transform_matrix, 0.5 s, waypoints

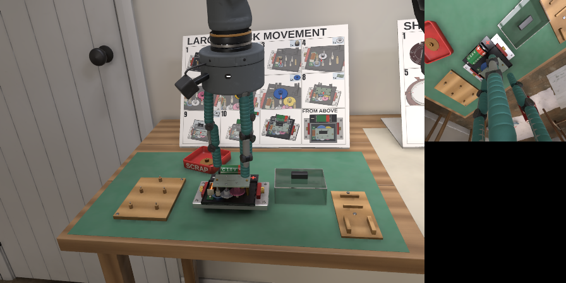R 438 -334 889, 3 -4 -100, -100 -1 -3, 55. Base. Camera 354 198 1168, 21 -89 -41, -98 -19 -9
matrix: 0.009 -1.000 0.028 0.438 -0.999 -0.010 -0.044 -0.334 0.044 -0.027 -0.999 0.889; gripper: 0.055
base: 0.000 0.000 0.000

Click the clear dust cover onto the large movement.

matrix: 0.002 -0.996 0.093 0.332 -0.982 -0.019 -0.186 -0.364 0.187 -0.091 -0.978 0.883
